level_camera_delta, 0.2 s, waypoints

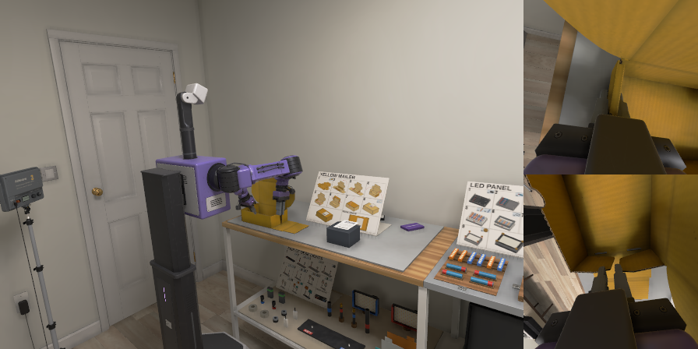R 66 572 1732, -12 98 -13, 65 18 74, 16. L -93 624 1909, 31 88 35, 75 -1 -66, 14. Base. Camera 655, -1 20 98, 100 6 0

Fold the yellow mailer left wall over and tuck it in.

R503510503500500500502 L505498503503500498486 B500500501
